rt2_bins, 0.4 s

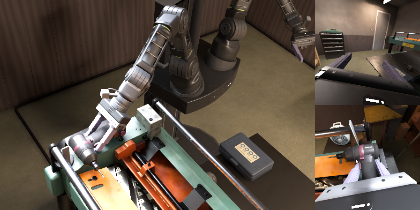R 141 -807 181, -14 -64 -75, -99 16 4, 53. L 456 274 128, 76 -63 -14, -65 -75 -15, 110. Camera 858 -1438 1269, -43 58 -69, 76 64 7

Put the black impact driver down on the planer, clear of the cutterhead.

0 128 127 126 130 128 128 83 128 128 128 128 128 128 0
